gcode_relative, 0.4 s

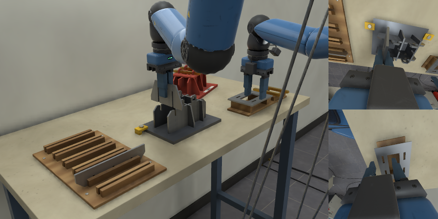R 360 -294 68, 0 0 -100, 100 0 0, 48. L 472 18 128, 0 1 -100, -1 -100 -1, 9. Base. Camera -211 631 438, 70 -62 -37, -68 -74 -4

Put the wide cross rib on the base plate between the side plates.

T2 G91 G1 X-0.6 Y-3.4 Z-1.9 A-0.1 B0.1 C0.8 S0.1
